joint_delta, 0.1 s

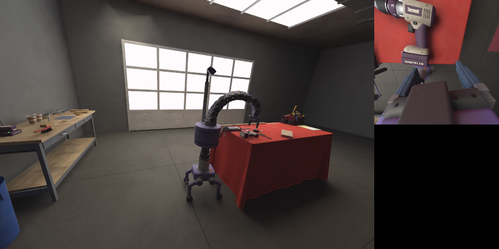R joints -8 13 16 18 -28 23 -27, 579 -109 191, 0 0 -100, 41 -91 0, 94. Torso joints 172. Base. Camera -511 -1539 624, 14 95 -28, 99 -13 5

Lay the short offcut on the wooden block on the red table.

R500500500500500500501500 B454505446
